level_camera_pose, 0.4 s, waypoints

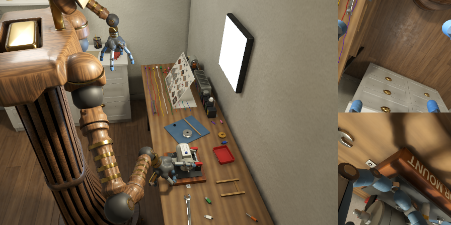R 62 1288 970, 54 83 17, -18 -8 98, 11, tips 0 -19 162, 131 0 169, 0 12 162, -131 0 169. L -339 951 1685, 0 100 0, -16 0 -99, 195, tips 0 110 179, 110 0 179, 0 -110 179, -110 0 179. Base. Camera 2166, 2 64 77, 100 -2 0
R516822492554583517482492598011t500500500i500500500m500500500r500500500 L415738671500600500484500401195t500500500i500500500m500500500r500500500 B500500500

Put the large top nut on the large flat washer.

R513809493554583516487490599008t500501499m500498499
